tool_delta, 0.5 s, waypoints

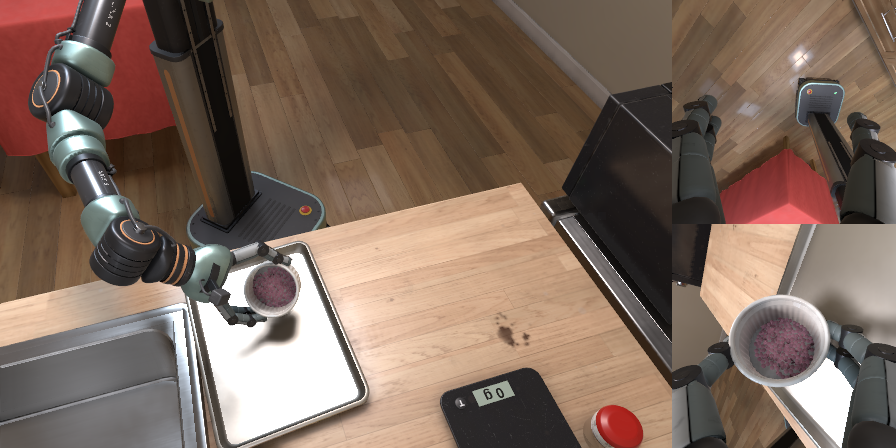R -114 683 413, 72 68 16, -46 64 -62, 80, tips 0 -53 146, 12 45 147, -12 44 147. L 224 461 1292, 0 100 0, -48 0 -88, 126, tips 0 75 145, 12 -74 147, -12 -74 147. Camera 763, 0 78 63, 100 1 0

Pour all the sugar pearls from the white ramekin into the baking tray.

R506499504501503525485t500523499i500481498m500482498 L500500500500500500500
